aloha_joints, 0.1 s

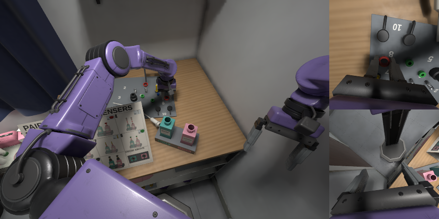R joints 162 -4 14 109 35 -96 41, 363 -146 311, -48 0 -88, 0 100 0, 94. L joints 105 18 21 61 -18 -58 57, 619 285 48, 0 0 -100, -50 86 0, 30. Torso joints 774. Base. Head 28 54. Camera 116 34 700, 52 27 -81, 46 -89 0
[1.827, 0.308, 0.374, 1.059, -0.314, -1.015, 1.002, 0.32, 2.825, -0.066, 0.247, 1.900, 0.619, -1.683, 0.724, 1.00, 0.774, 0.000, 0.000, 0.000, 0.482, 0.942]

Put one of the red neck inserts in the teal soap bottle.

[2.059, 0.329, 0.330, 1.299, -0.314, -1.028, 1.077, 0.27, 2.827, -0.065, 0.246, 1.902, 0.618, -1.681, 0.723, 1.00, 0.774, 0.000, 0.000, 0.000, 0.482, 0.941]
